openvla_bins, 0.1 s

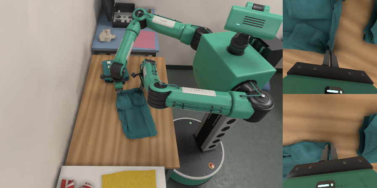R -157 -20 1269, -7 60 79, -24 -78 57, 7. L 1 -43 1302, -21 63 75, -24 -78 58, 4. Base. Camera 999, 5 -65 -76

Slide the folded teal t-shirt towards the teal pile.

128 128 128 128 128 128 16 128 128 128 128 128 128 0 128 128 128
